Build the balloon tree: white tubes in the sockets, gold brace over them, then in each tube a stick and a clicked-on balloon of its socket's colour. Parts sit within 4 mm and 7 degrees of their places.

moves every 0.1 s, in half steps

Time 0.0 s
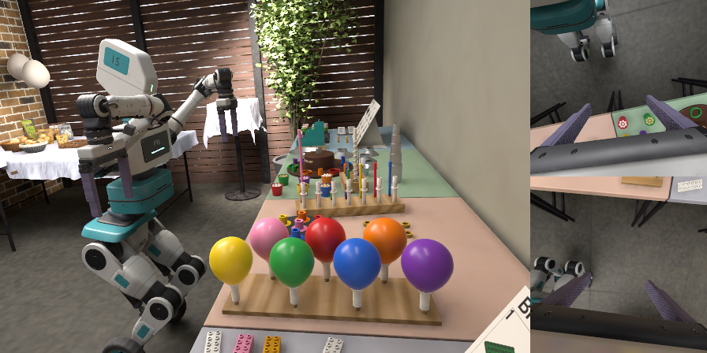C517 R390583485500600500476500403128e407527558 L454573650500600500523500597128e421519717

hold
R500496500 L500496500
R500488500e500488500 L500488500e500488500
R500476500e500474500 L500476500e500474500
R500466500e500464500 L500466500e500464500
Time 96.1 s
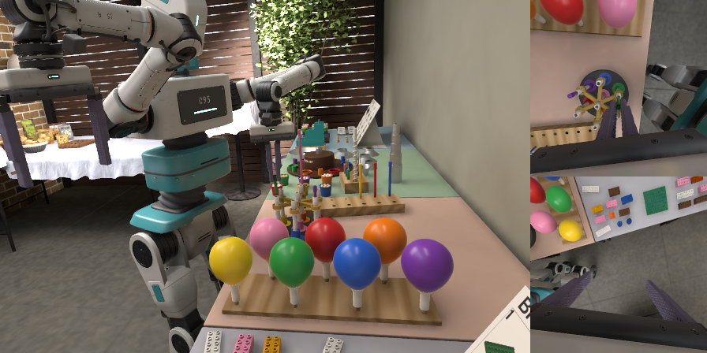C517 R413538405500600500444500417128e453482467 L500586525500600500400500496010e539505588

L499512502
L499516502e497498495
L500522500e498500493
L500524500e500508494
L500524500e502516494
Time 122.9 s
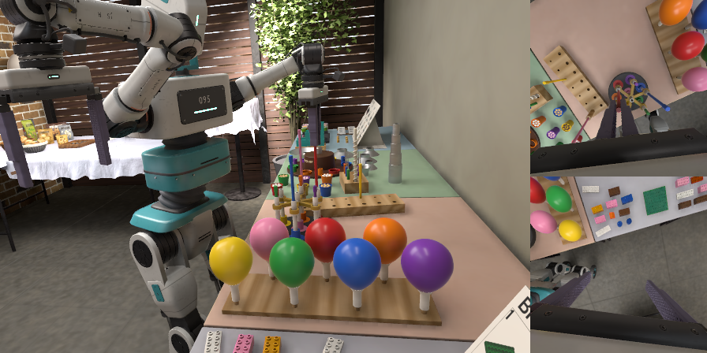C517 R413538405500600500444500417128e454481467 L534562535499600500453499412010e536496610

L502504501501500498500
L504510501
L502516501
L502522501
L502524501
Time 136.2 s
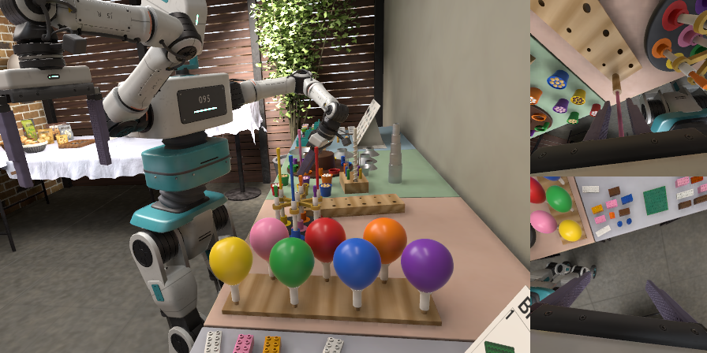C517 R413538405500600500444500417128e454481467 L526599585454585527448500414036e533519634

L486528510501500498464
L492518506
L495508503500500500500
hold
hold
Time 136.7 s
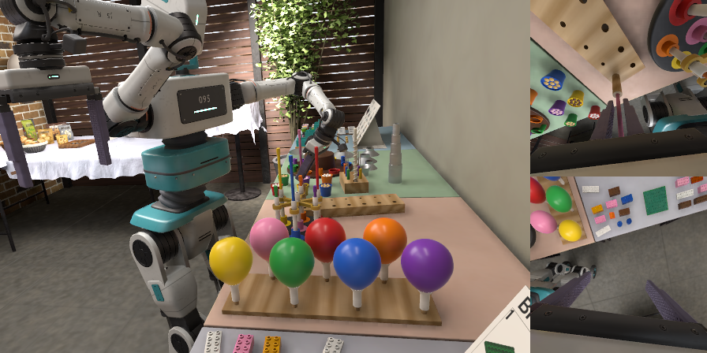C517 R413538405500600500444500417128e454481467 L523604587455585527448500414022e533520635

hold
hold
hold
hold
L500480500
L500460500
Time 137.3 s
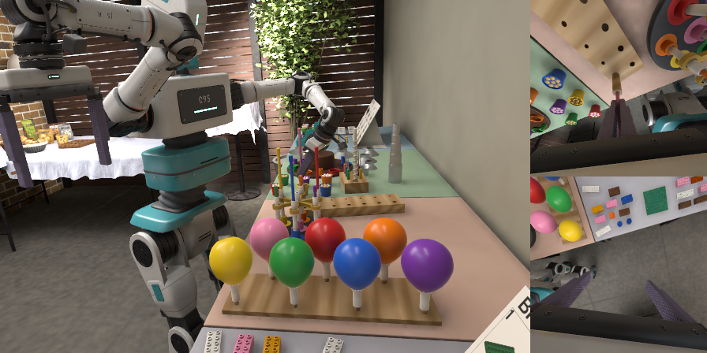C517 R413538405500600500444500417128e454481467 L523602587455585527448500414007e533520636

L501444498
L500436500
L500430500
L500430500e491474509
L500432500
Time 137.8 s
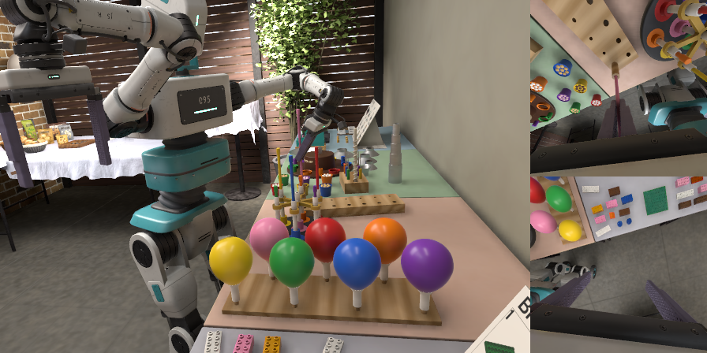C517 R413538405500600500444500417128e454482467 L523584587455585527448500414008e530515639

L499434497
L499440485
L496446469
L492444447500498500500
L490440429
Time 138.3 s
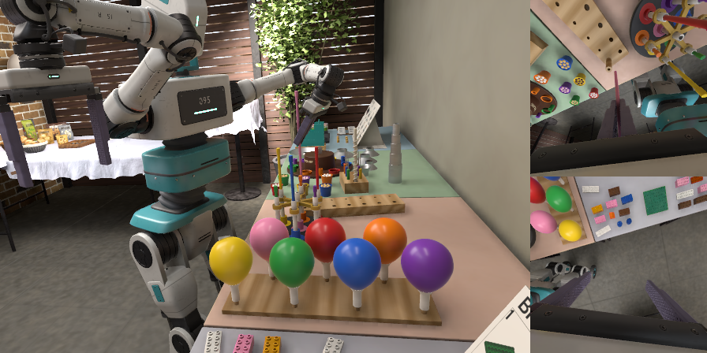C517 R413538405500600500444500417128e453482467 L522569580455585527449500414008e532509634

L487442418500498500500
L485448413499496502500
L484458408499496502500e515462418
L485468404
L484478402500498500500
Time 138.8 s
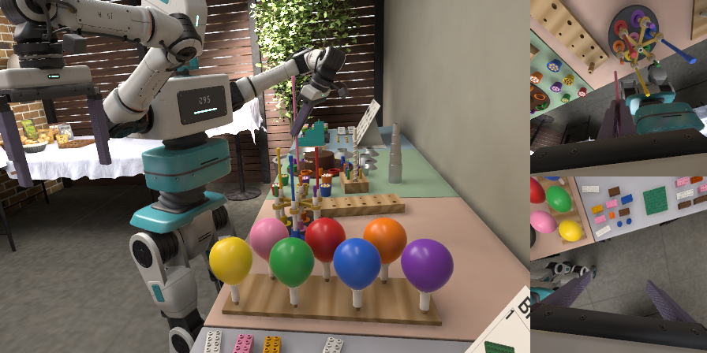C517 R413538405500600500444500417128e454482467 L518556556454585527451500413008e536499612

L485492400
L485512404498496499500
L487528413
L491538440
L496542467
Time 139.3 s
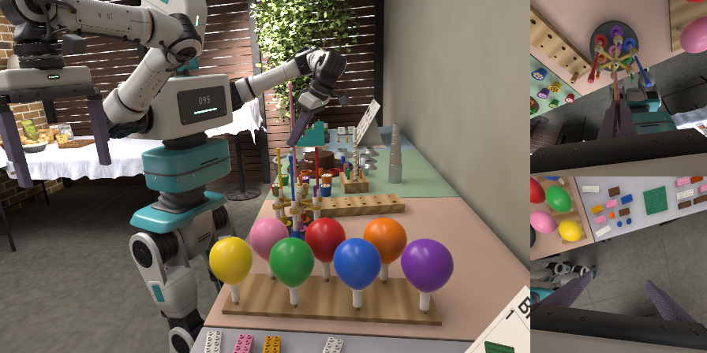C517 R413538405500600500444500417128e454482467 L514560533454585526452501412008e537499590

L500536487498498499500
L501526498
L500514500
L500508500
L500504500
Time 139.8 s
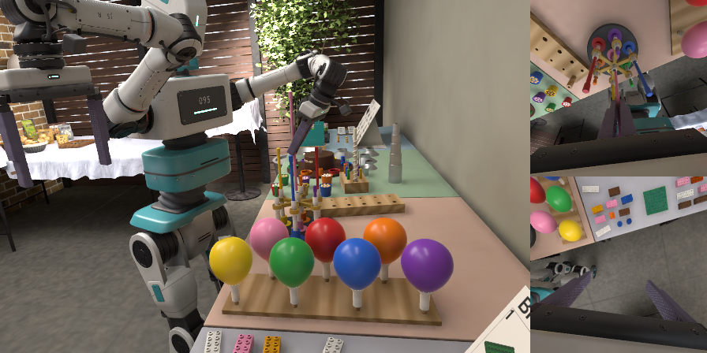C517 R413538405500600500444500417128e453482467 L514566531454585525453500412008e538502589

hold
hold
L503504503
L503508505e501500503
L501514503
L500520500
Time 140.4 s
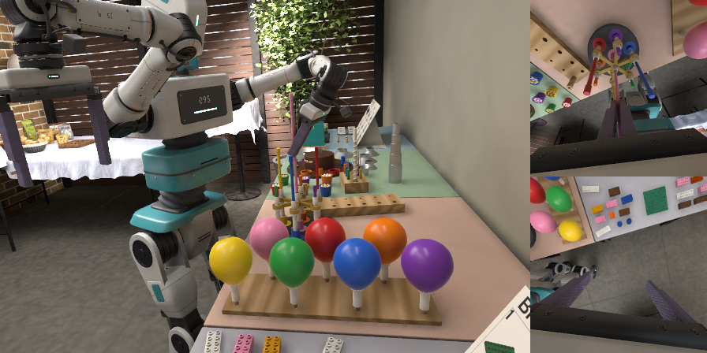C517 R413538405500600500444500417128e454481467 L515568532454585525453500412008e538502589

L500524500
L500524500
L500524500
L500520500
L500510500
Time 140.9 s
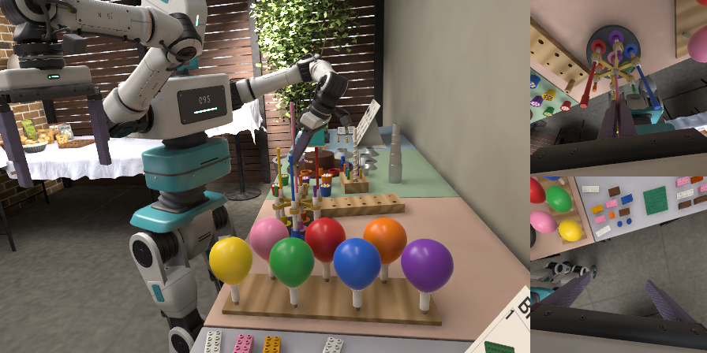C517 R413538405500600500444500417128e454482467 L515574532454585525453500412008e539505589

L500504500
hold
hold
L500502500
L500502500500500500528
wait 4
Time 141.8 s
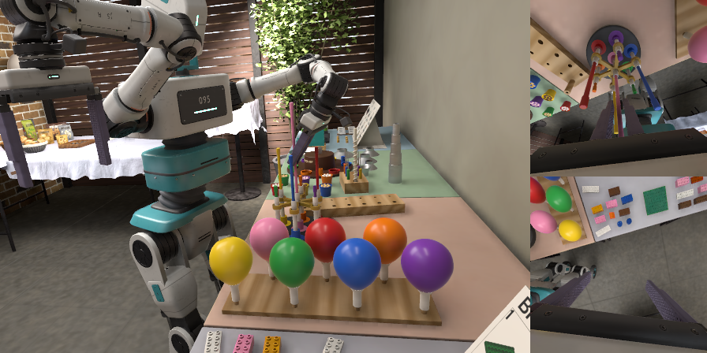C517 R413538405500600500444500417128e454482467 L515574532454585525453500412022e539505589

hold
hold
hold
R506502502500508500500 L509484497
R511506504500516500500 L520464492
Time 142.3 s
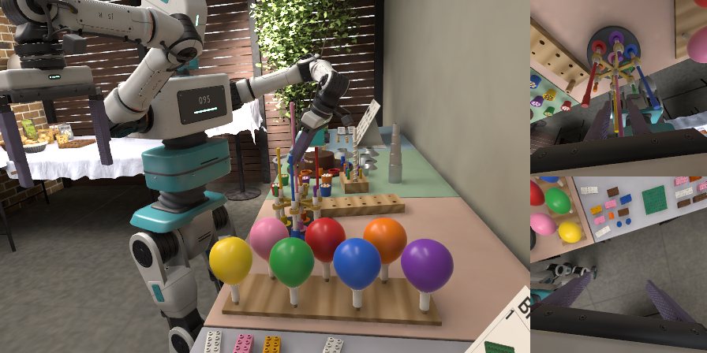C517 R413538405500600500443500418128e454482467 L515573532454585525453500412036e539505589

R517510506500524500500 L532442485
R523512508500532500500 L541428484
R525514506498538499500 L545422492e486468478
R527514507498538499500 L542426501
R527514509499538497500 L532448517
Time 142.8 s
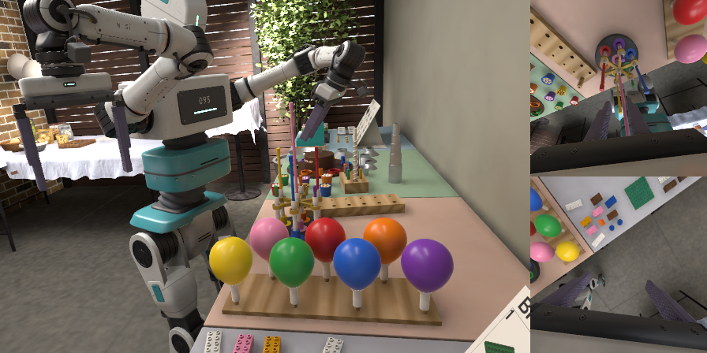C517 R420542407500600499419499442128e459488469 L527553529454585525453500412036e536498585

R527514509501538498500 L521474532e497480522
R527514509500538500500 L506504552e501480549
R525512508498536499500 L492530569e506494570
R525514508498536499500 L483550577e509512579
R527514509500538500500 L477560575e508522578
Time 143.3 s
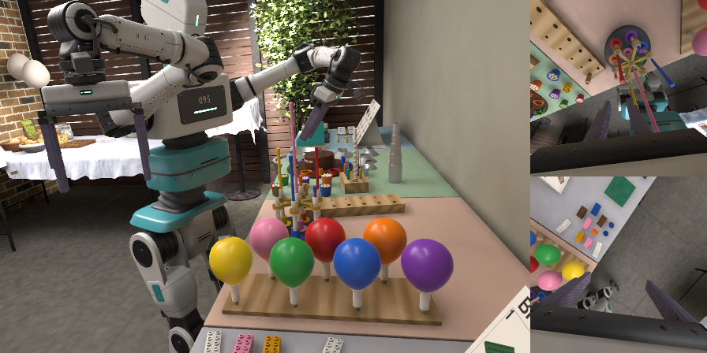C517 R427545409500600498403499474128e464494473 L526559546454585525453500412036e537496599

R527514507500538500500 L472566571e505528573
R525514506498538499500 L471568568e500526570
R525514508498538499500 L471570568
R525514508498538499500e516542508 L472570565
R527514507498538499500e518560497 L475564557e497540554
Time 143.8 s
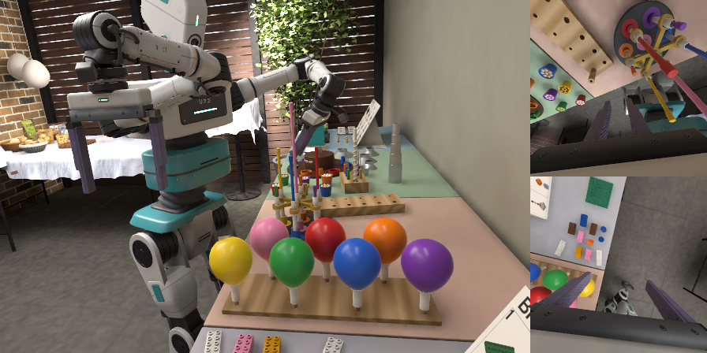C517 R434549411499600496401500510128e468502477 L518578564454585525453500412036e537504618

R527514507500538500500e516564497 L478556546
R527514509500536500500e512566496 L485544531
R525514508498534499500e508564494 L489530520
R518510504499524497500e504536499 L495516509
R508506503501512498500e501512498
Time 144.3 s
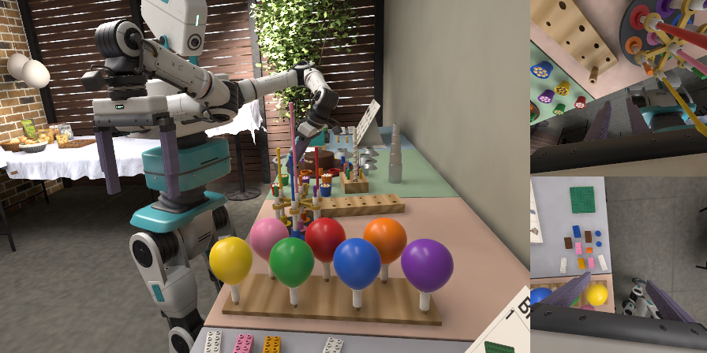C517 R440552413499600496408500538128e471517476 L515587570454585525453500412036e536510626

hold
R498500499
hold
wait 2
R498498499
R496498499499500502500
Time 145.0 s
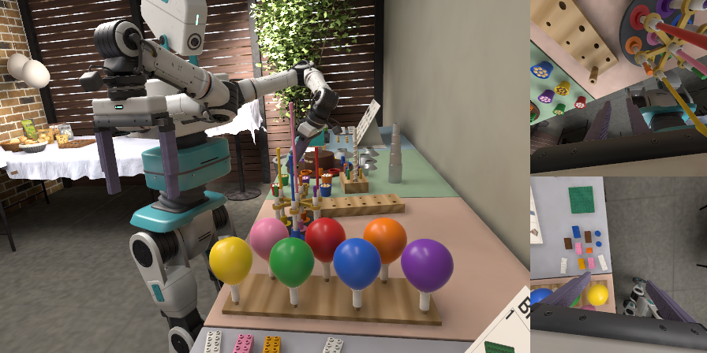C517 R440552413499600496408500539128e471518476 L515587570454585525453500412036e536510625

R492496497499500504500
R489494494498500506500
R484492492496500507500e498508493
R480490491495500509500e496514486
R476486490496500511500e496514486
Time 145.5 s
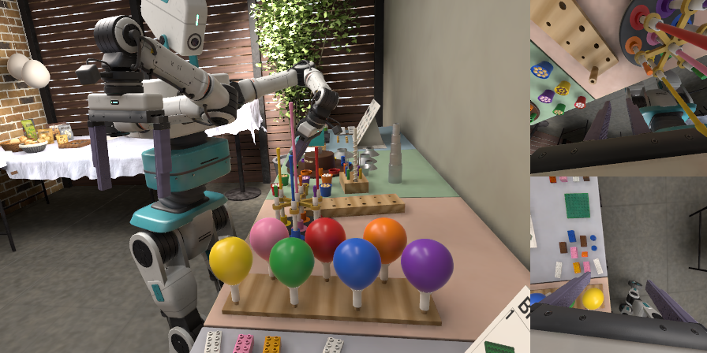C517 R435550411492599493408495539128e471519474 L515586570454585525453500412036e536510625

R472484489496500513500e495514484
R468482487493500515500e495516484
R466478489492500516500e496516488
R464476488494500519500e495522484
R462470487492500523500e493524483
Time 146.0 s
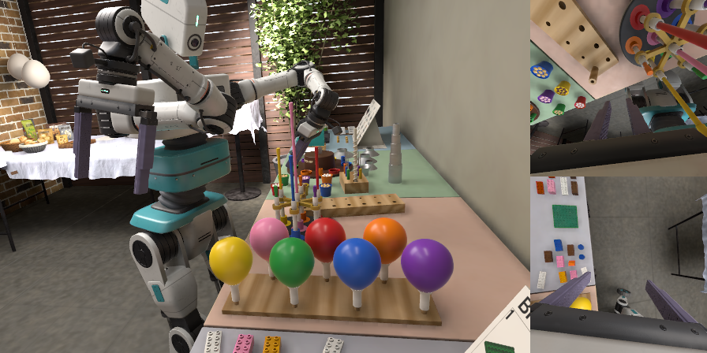C517 R426544408476596487410483539128e469524470 L515587570454585525453500412036e536510626

R460464489492500525500e491524478
R458462492492500525500e490528480
R458460494492500529500e489526477
R460454495492500531500e488528479
R463450498493502534500e485534476
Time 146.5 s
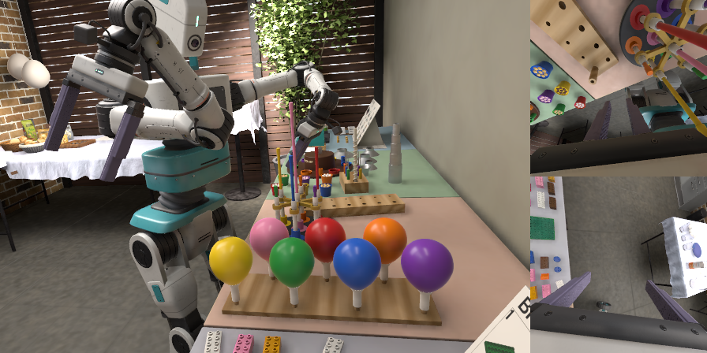C517 R415532406452586480417463542128e467531465 L515587570454585525453500412036e536510626

R466444499492502535500e484532478
R469444504491502539500e482542479
R476438509492502542500e478540476
R484436511494502544500e477538475
R492434516493504546500e474542477
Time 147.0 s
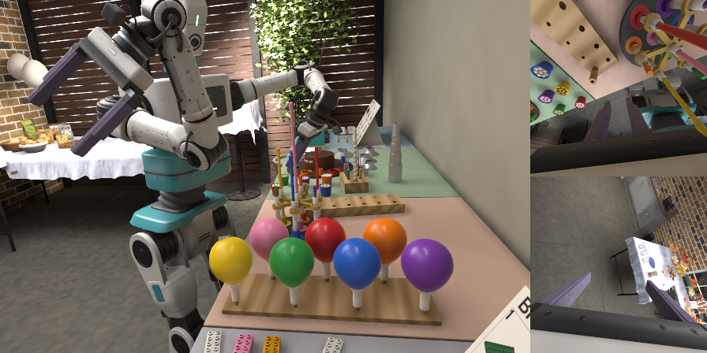C517 R409516408423560476437437546128e461541458 L515587570454585525453500412036e536510626

R501434522494504549500e472544478
R513436525496504549500e468544477
R524438529496506551500e463546477
R535442535494506555500e461548478
R548450539494508557500e458548482
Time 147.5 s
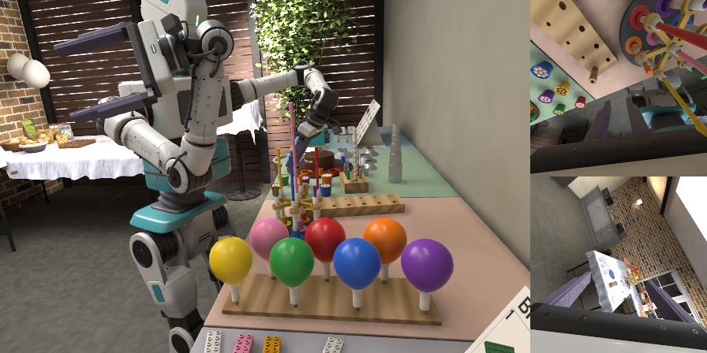C517 R415499416403515478476418552128e452554453 L515587570454585525453500412036e536510626

R559460543493508559500e455548483
R570472544495508559500e451546482
R578482545495508559500e448540480
R580488537495508559500e445530475
R580494527497506558500e442520470
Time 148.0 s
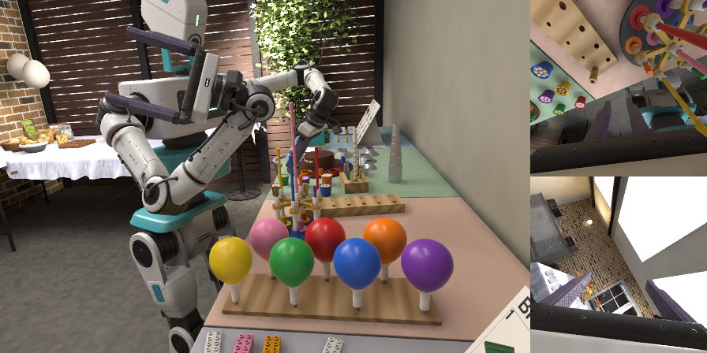C517 R433493427408465485521420556128e439565448 L515587570454585525453500412036e536510626

R576500513502506558500e439508463
R575506502506510557500e436496458
R573514495508516559500e434492457
R569522496506528565500e423488458
R551520511501552566500e407484456
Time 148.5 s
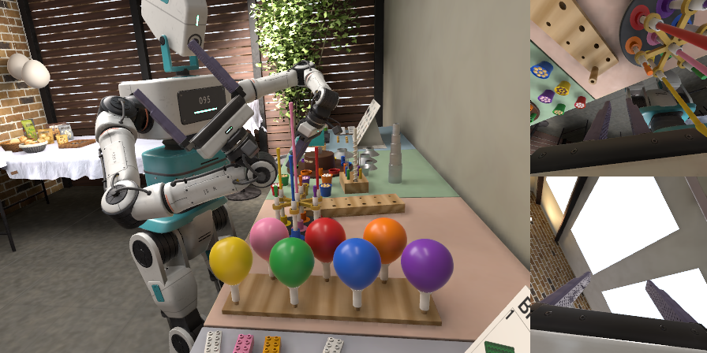C517 R455497428445417495574448542128e421565437 L515587570454585525453500412036e536510626

R528506537488576555500e401480461
R515494564472592541500e405476468
R515498581460598527500e409470476
R522514585451600515500e416466480
R530534580442600504500e418462485
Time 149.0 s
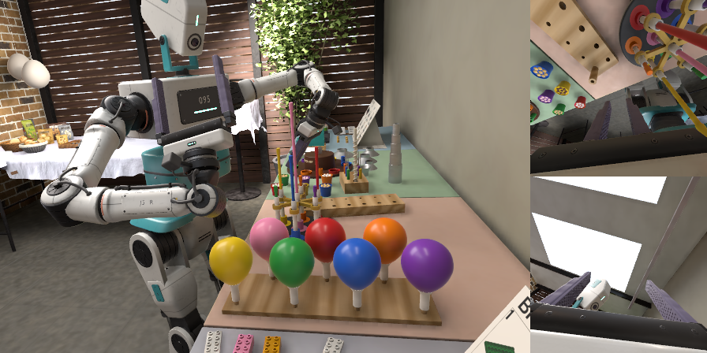C517 R461499446493415552593475472128e395558429 L515587570454585525453500412036e536510626

R538556570432598496500e422458489
R542576556423594489500
R542594537415588484500
R537606515406578479500
R532616492397568474500
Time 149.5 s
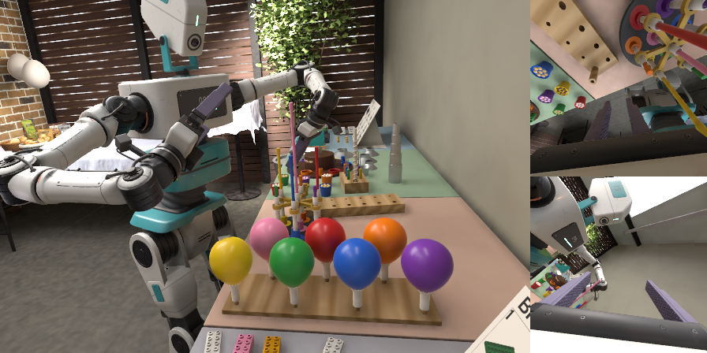C517 R472523456545469584547428449128e374544428 L515587570454585525453500412036e536510626

R523620468389556472500
R513620443383544472500
R501612420378532474500
R490598404373520477500
R478582387370506480500
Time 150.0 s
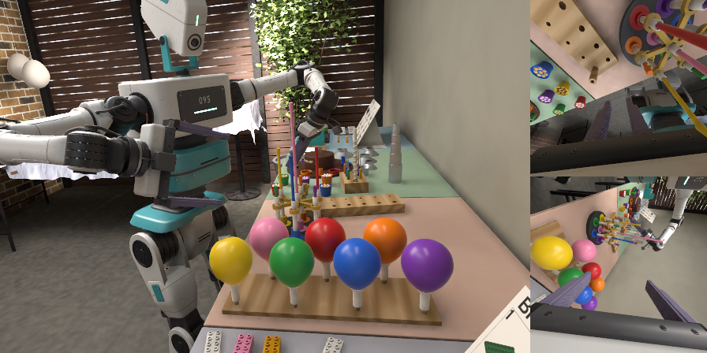C517 R473553437571540558517411541128e359526431 L515587570454585525453500412036e536510626

R471566372370494486500e469432523
R473552377391490493500e480460515
R493546420441494501500e501510498
R520540471489500503500e523546482
R536542506515502505500e536560474
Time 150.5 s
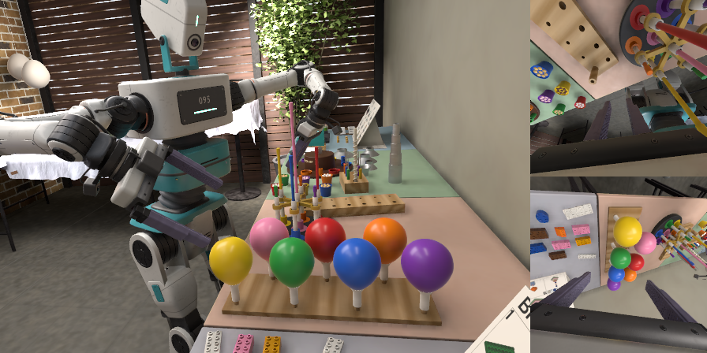C517 R472566416571564529511449586128e357522433 L515587570454585525453500412036e536510626

R546534520519500506500e549554474 Le498498499
R550530527516498509500e558542473
R557524532513494513500e564532473
R558522536510494514500e570524475
R554516533506494515500e568514478
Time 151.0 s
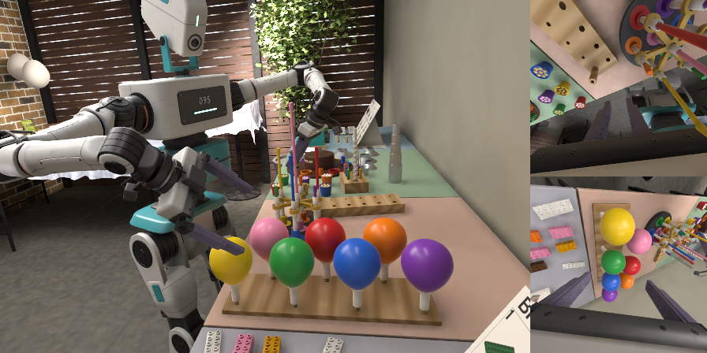C517 R486573424563567540514440579128e372533426 L515587570454585525453500412036e536510625

R551512532503494516500e570502481
R549508529499494515500e571496484
R546504526495494515500e568488487
R543502523491494516500e569480489
R539496517488496517500e563476494
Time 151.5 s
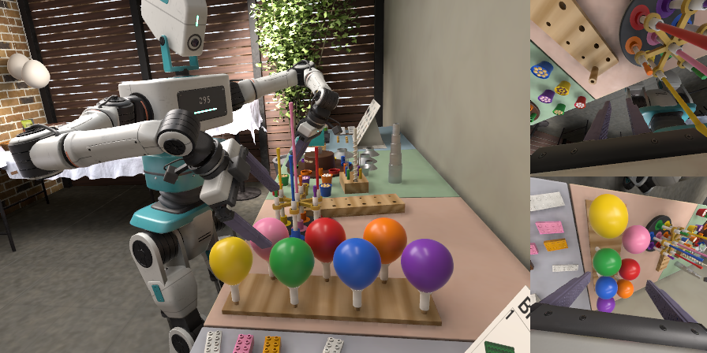C517 R499574431549577540518446582128e391531422 L515587570454585525453500412036e536510625

R535494514486496516500e560472497
R529492508484498516500e558466498
R522490503484498516500e548460501 Le500504500
R513488500482498515500e543458504
R501488496480496515500e534458505
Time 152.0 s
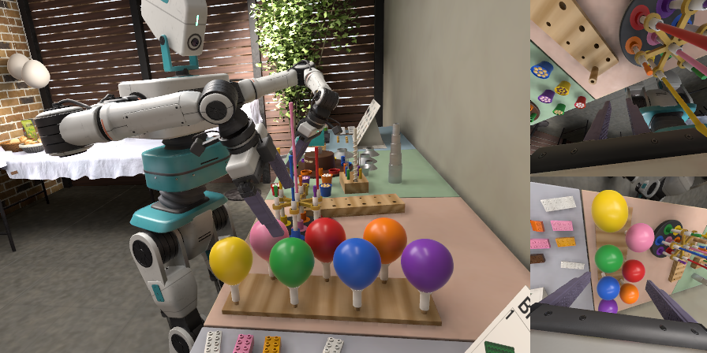C517 R505572432535589528523462590128e405521422 L515587570454585525453500412036e536510625

R491490491480494516500e525462506
R481490487482492517500e521462507
R473492487484492518500e515464507
R467490485484492518500e508466507
R466490482484494518500e502468507
